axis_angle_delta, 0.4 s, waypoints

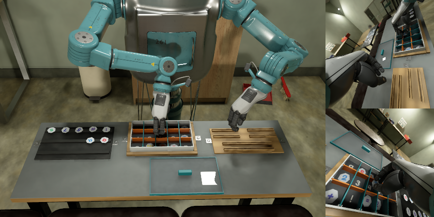R 479 -49 49, 2 -1 -100, 96 -28 2, 8, tips 15 37 123, 23 59 125, 6 61 125. L 528 202 117, 0 0 -100, -64 77 0, 12, tips 13 -33 124, 21 -61 125, 4 -61 125. Base. Camera 1209 -75 784, -75 3 -66, 3 100 1

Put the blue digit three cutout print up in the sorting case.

right position: -0.2 4.1 -0.8; rotation: -0.44 -0.10 -0.89 0.5; gripper: 0.0; thumb: 0.1 1.1 -0.4; index: -0.1 -0.4 -0.2; middle: 0.0 -0.6 -0.2
left position: 0.0 0.0 0.1; rotation: -0.76 -0.65 0.03 0.1; gripper: 1.3; thumb: 0.0 0.0 0.0; index: 0.0 0.0 0.0; middle: 0.0 0.0 0.0
base: 0.0 0.0 0.0
